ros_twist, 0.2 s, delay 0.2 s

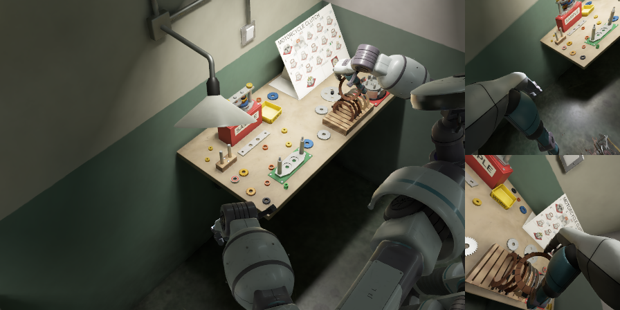R 648 -453 198, -10 -42 -90, 99 -13 -4, 78, tips 21 -11 152, 22 121 155, 9 55 84. L 443 450 234, -25 4 -97, -95 17 25, 119, tips 22 14 152, 30 -130 154, 6 -130 154. Base. Camera -99 938 1428, 50 -46 -73, -73 -69 -6

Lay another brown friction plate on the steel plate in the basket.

right_twist: {linear: {x: -0.001, y: -0.194, z: -0.008}, angular: {x: 0.99, y: -0.22, z: -0.31}}
right_gripper: {position: 0.063}
right_thumb: {thumb_x: 0.000, thumb_y: 0.000, thumb_z: 0.000}
right_index: {index_x: 0.000, index_y: 0.000, index_z: 0.000}
right_middle: {middle_x: 0.000, middle_y: 0.000, middle_z: 0.000}
left_twist: {linear: {x: 0.000, y: 0.000, z: 0.000}, angular: {x: 0.00, y: 0.00, z: 0.00}}
left_gripper: {position: 0.119}
left_thumb: {thumb_x: 0.000, thumb_y: 0.000, thumb_z: 0.000}
left_index: {index_x: 0.000, index_y: 0.000, index_z: 0.000}
left_middle: {middle_x: 0.000, middle_y: 0.000, middle_z: 0.000}
cmd_vel: {linear: {x: 0.000, y: 0.000}, angular: {z: 0.00}}
